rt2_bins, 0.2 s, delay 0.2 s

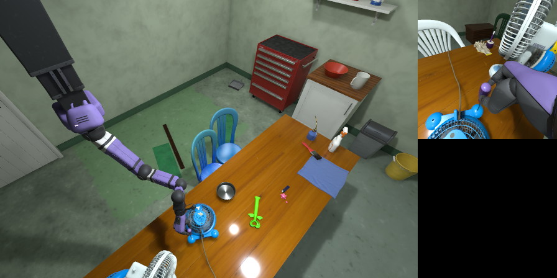R 630 105 997, 33 23 -92, 44 -89 -7, 1, tips 15 31 121, 16 63 122, 7 32 70, -8 28 64, -17 31 56. Base. Camera 967 -40 2238, -48 44 -76, 68 73 0

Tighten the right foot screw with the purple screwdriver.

0 127 128 129 129 127 157 255 128 128 128 128 128 128 128 128 128 128 128 128 128 128 128 128 128 128
